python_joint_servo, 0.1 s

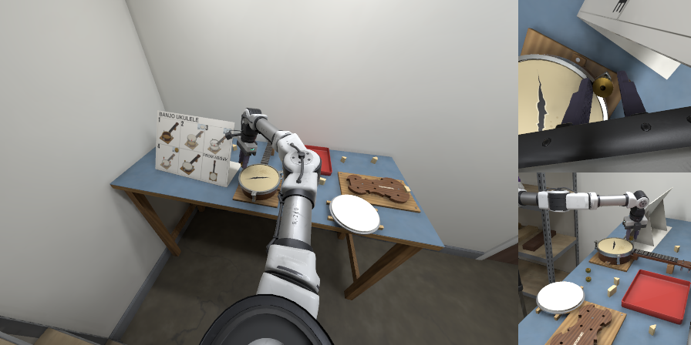R joints 16 96 -97 50 -66 88 90, 885 145 93, -14 21 -97, 84 54 0, 33. Torso joints 659. Base. Camera 254 9 598, 75 7 -66, 9 -100 0
arm.servo_j([0.287, 1.678, -1.700, 0.865, -1.148, 1.544, 1.564])
arm.gripper.move(0.033)
torso.move(0.659)
base.move(0.000, 0.000, 0.000)

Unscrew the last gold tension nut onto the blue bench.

arm.servo_j([0.405, 1.718, -1.728, 1.087, -1.147, 1.350, 2.160])
